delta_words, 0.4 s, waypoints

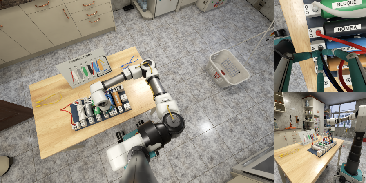R -227 1002 225, 0 100 0, 28 0 96, 2, tips 0 -5 200, 9 6 201, -5 3 200. Base. Camera 1122, 0 93 36, 100 0 0

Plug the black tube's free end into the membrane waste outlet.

R down 6 near 1 tipaway 0 open 27t500522491i471483486m525485487
